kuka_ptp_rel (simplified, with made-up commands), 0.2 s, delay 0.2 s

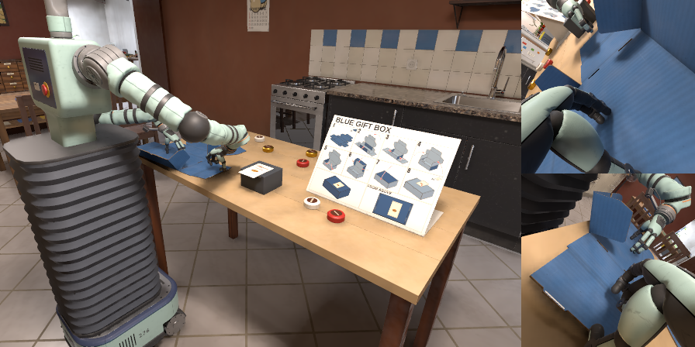R joints 26 55 -42 82 129 -75 -68, 391 -268 24, -1 13 -99, -6 99 13, 28, tips 13 11 90, 13 68 91, 5 36 63. L joints 24 22 -39 93 71 -73 -14, 395 36 13, 1 -2 -100, -27 96 -2, 71, tips 13 5 104, 18 -80 105, 3 -76 104. Torso joints 328. Base. Camera -392 -1217 545, 68 61 -41, 67 -74 1

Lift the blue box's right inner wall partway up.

R: PTP_REL {A1 0.25, A2 -0.22, A3 -0.42, A4 1.43, A5 -1.11, A6 0.90, A7 1.49}
R: GRIP(28.0)
L: GRIP(67.9)
